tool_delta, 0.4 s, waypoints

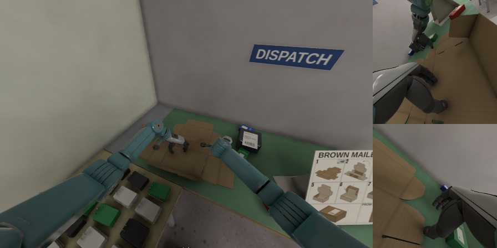R 216 580 449, 14 98 17, 58 -22 78, 55, tips 11 12 124, 21 82 125, 4 82 125. L -45 585 440, 1 100 1, -98 1 -21, 53, tips 16 -14 124, 21 -83 125, 4 -81 125. Base. Camera 602, 0 65 76, 100 0 0

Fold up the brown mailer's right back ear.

R500499502500539500502t507499501i500500500m500500500 L503504513499501501501t499501500i500500500m500500501 B500500500
